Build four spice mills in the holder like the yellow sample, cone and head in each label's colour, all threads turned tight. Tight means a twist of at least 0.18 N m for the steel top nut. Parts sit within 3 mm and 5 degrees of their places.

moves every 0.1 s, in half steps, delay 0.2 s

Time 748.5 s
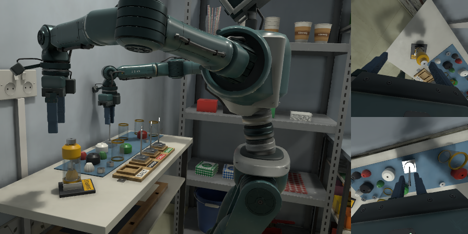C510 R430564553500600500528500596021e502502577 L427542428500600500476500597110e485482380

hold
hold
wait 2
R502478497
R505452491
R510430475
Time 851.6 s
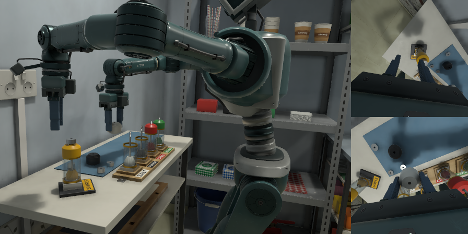C510 R449556496500600500544500590051e495495557 L427542428500600500476500597047e485485379

R538466438
R526484457
R513494480
R504498495
hold
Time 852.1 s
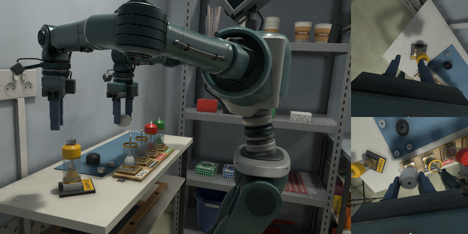C510 R459547480500600500544500590051e494489548 L427542428500600500476500597047e485485379

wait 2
R509502495
R517504491
R521506489
R523508490
R519510492
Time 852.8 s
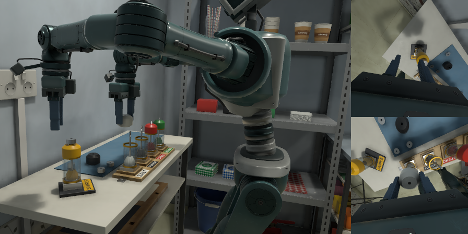C510 R461547479500600500544500590051e494489547 L427542428500600500476500597047e485485379

R512510494
R507510495
R504510498
R500512500
R500516500
